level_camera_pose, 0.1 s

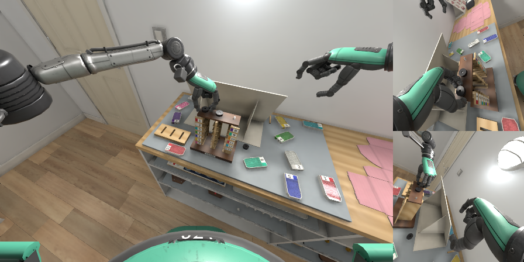R 340 199 369, -22 93 28, -60 -35 72, 41, tips 15 9 117, 15 86 118, 6 44 75, -10 40 66, -22 39 59. L 31 311 405, -2 100 0, -99 -2 -14, 33, tips 15 -23 124, 24 -70 125, 6 -71 125, -10 -41 66, -22 -40 58. Base. Head 0 45. Camera 539, 0 74 67, 100 0 0
R585550342478593528440465572041t500500500i500500500m500500500r500500500l500500500 L508578351498600500401498486033t500500500i500500500m500500500r500500500l500500500 B500500500 E500500

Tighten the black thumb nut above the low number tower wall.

Rt500499500l500500499 L508578351500600500414500449033r500500499l501501501
